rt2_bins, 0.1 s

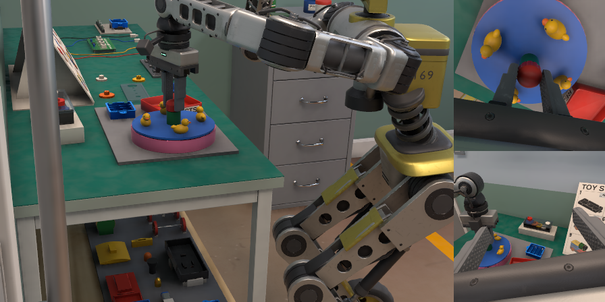R 420 -110 300, 77 64 -7, 63 -74 22, 110. L 487 165 87, 0 0 -100, 59 -81 0, 30. Base. Camera 458 1466 514, -6 -92 -38, -100 5 3

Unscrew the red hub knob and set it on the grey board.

0 128 128 128 128 128 128 0 128 128 128 128 128 170 255 128 128 128
